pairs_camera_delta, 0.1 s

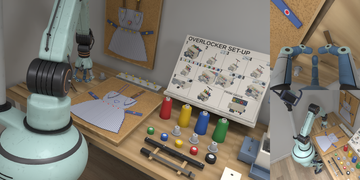R -284 -49 1328, -12 86 49, -88 -32 36, 18, tips 0 -16 133, 15 9 133, -16 9 133. Base. Camera 668, 9 -87 -49

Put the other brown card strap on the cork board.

position x=-26 y=+8 z=-3 rotation rx=-0.4 ry=+1.3 rz=-0.3 grip=+23 thumb thumb_x=+0 thumb_y=-12 thumb_z=+0 index index_x=+10 index_y=+5 index_z=+0 middle middle_x=-10 middle_y=+5 middle_z=+0 | base forward=+0 left=+0 turn_left=+0.0
